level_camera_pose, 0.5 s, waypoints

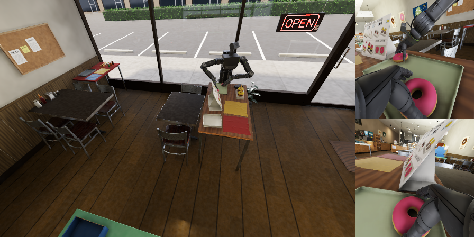R 578 1371 2212, 43 85 -32, -51 -7 -86, 81, tips 13 -19 99, 18 96 101, 4 98 101, -10 98 97, -24 96 80. L 743 1371 2398, -42 84 34, 71 7 70, 81, tips 13 19 99, 17 -97 101, 4 -98 100, -10 -98 97, -23 -95 81. Base. Camera 1401, -4 67 75, 100 6 0
R644843803543585468449493414081t500500500i500500500m500500500r500500500l500500500 L686843849458584534571507570081t500500500i500500500m500500500r500500500l500500500 B500500500

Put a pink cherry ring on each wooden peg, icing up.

R644845803543585468450493414081t500505503i500492504m500496502r500497502l500497503 L686845849459585534571507570081t500496503i500509504m500503503r500503502l500508506
